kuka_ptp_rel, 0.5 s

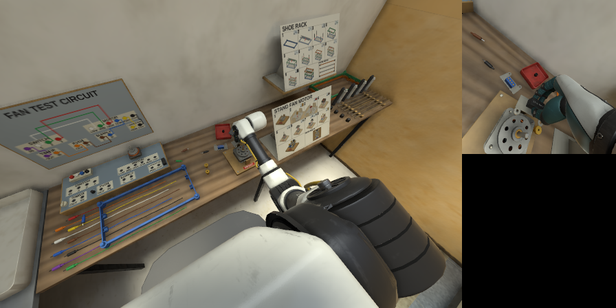R joints 14 18 92 18 -69 0, 520 -340 916, 0 -1 -100, 100 0 0, 14, tips 15 32 124, 24 60 126, 6 61 125, -10 42 56, -22 42 51. Torso joints 459. Base. Head -29 55. Camera 53 -37 1553, 50 -28 -82, -49 -87 0

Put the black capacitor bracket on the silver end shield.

PTP_REL {A1 -0.69, A2 -0.49, A3 -0.72, A4 -0.40, A5 1.38, A6 -0.24}
GRIP(0.0)
